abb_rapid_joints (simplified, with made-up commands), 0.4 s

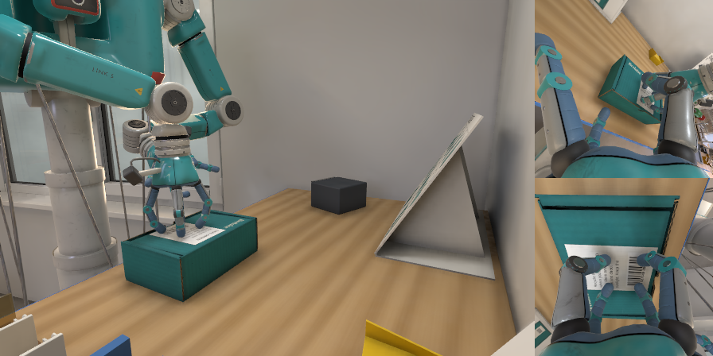R joints 61 -3 -86 59 61 -70 -71, 371 69 861, 3 1 -100, -87 49 -2, 50, tips 0 -32 123, 32 0 123, 0 32 123, -31 0 123. L joints 6 32 -89 116 -59 -96 -81, 246 166 915, 90 14 -42, 41 7 91, 66, tips 0 40 124, 96 0 109, 0 -39 123, -96 0 108. Torso joints 623. Base. Camera 879 -203 1057, -70 68 -20, 70 71 -2
T_ROB_R: MoveAbsJ [61.3,-3.1,-86.5,59.2,61.5,-69.8,-71.1], v10, fine, tool0;
T_ROB_R: g_MoveTo 50.4;
T_ROB_R: Set_thumb [0.0,-32.1,123.0];
T_ROB_R: Set_index [32.3,0.0,122.9];
T_ROB_R: Set_middle [0.0,31.7,122.9];
T_ROB_R: Set_ring [-31.4,0.0,122.8];
T_ROB_L: MoveAbsJ [5.7,31.6,-89.0,116.0,-58.5,-95.9,-81.0], v10, fine, tool0;
T_ROB_L: g_MoveTo 66.0;
T_ROB_L: Set_thumb [0.0,39.9,123.6];
T_ROB_L: Set_index [95.7,0.0,109.0];
T_ROB_L: Set_middle [0.0,-39.5,123.5];
T_ROB_L: Set_ring [-96.3,0.0,108.5];
Set_torso [622.7];
Set_base [0.0,0.0,0.0];

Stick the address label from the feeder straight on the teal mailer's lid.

T_ROB_R: MoveAbsJ [62.8,-0.4,-85.3,65.2,61.8,-72.4,-68.5], v60, fine, tool0;
T_ROB_R: g_MoveTo 62.9;
T_ROB_R: Set_thumb [0.0,-38.2,123.0];
T_ROB_R: Set_index [38.2,0.0,123.5];
T_ROB_R: Set_middle [0.0,38.8,124.1];
T_ROB_R: Set_ring [-39.7,0.0,124.0];
T_ROB_L: g_MoveTo 65.7;
T_ROB_L: Set_thumb [0.0,40.0,123.5];
T_ROB_L: Set_index [96.7,0.0,108.5];
T_ROB_L: Set_middle [0.0,-39.9,123.4];
T_ROB_L: Set_ring [-95.9,0.0,108.8];
